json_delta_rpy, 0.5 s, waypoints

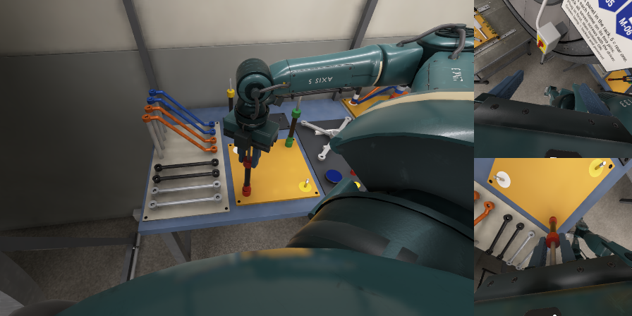R 338 -316 153, 0 0 -100, -95 -31 0, 24. L 108 322 524, 54 -2 -84, 9 -99 8, 110. Base. Head -42 48. Camera 88 -52 562, 50 -45 -74, -67 -74 0

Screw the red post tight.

{"right": {"position": {"x": -0.1, "y": -0.1, "z": 0.0}, "rotation": {"roll": 0.1, "pitch": 0.1, "yaw": -13.5}, "grip": 0.00}, "left": {"position": {"x": -0.2, "y": -0.4, "z": 0.2}}, "base": {"forward": -0.1, "left": 0.1, "turn_left": 0.0}, "head": {"pan": 0.1, "tilt": 0.0}}
